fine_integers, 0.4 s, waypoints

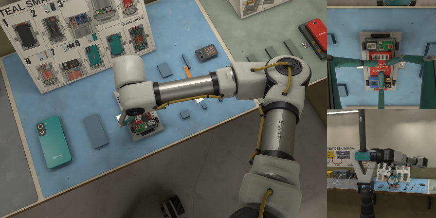R 483 -151 -4, 1 0 -100, 51 86 1, 26, tips 0 -18 165, 18 9 166, -18 10 166. Base. Camera 115 -80 993, 33 -14 -93, -42 -91 -1
48258,-15068,-353,8358,30159,48,2633,0,-1815,16485,1752,936,16581,-1812,998,16612,0,0,0

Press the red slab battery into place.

47825,-16643,1505,7728,30456,67,4595,0,-3093,17366,2452,1535,17181,-2362,1433,17156,-14,-1,0
